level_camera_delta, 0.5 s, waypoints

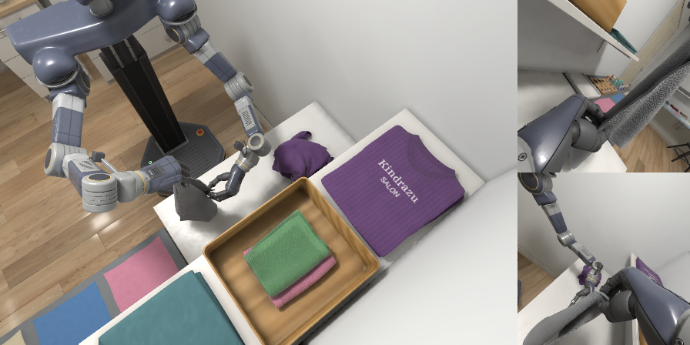R -230 808 311, 13 99 11, 75 -17 64, 0, tips 17 44 122, 22 57 126, 4 54 124, -13 50 122, -28 52 109. L -177 1045 353, -92 37 -14, -16 -3 99, 0, tips 15 -42 122, 21 -58 124, 4 -57 124, -13 -54 121, -28 -56 109. Base. Camera 1286, 0 93 37, 100 0 0

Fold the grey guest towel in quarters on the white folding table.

R500500498501509499500t500514494i498487495m500497498r500500500l500500500 L511493505500498492499t502486494i499509497m500504499r500499500l500500500 B500500500
